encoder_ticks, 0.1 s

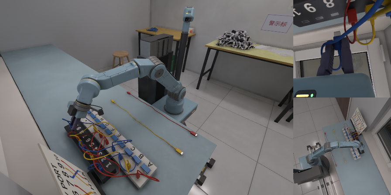R joints 88 39 -19 59 9 56 -34, -14 -719 99, 0 -60 -80, 100 0 0, 15. Torso joints 176. Base. Camera 478 -781 555, -55 58 -60, 72 70 2
3049,2497,1835,2725,2147,2680,1662,15,176,0,0,2048

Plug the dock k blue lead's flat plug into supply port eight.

3048,2496,1842,2758,2164,2637,1662,8,176,0,0,2048
